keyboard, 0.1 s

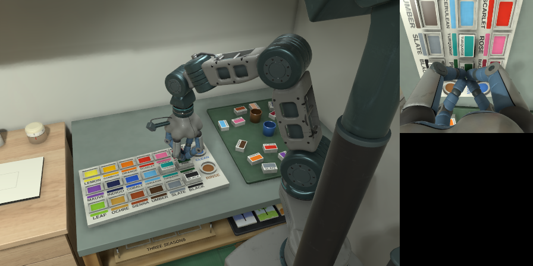R -47 709 800, 0 100 0, 39 0 92, 7, tips 0 -14 154, 12 0 152, 0 12 153, -11 0 153. Base. Camera 774, 0 62 79, 100 0 0

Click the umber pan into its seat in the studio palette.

> z43 thumb 0 -5 1 index 6 0 1 middle 0 6 1 ring -5 0 1
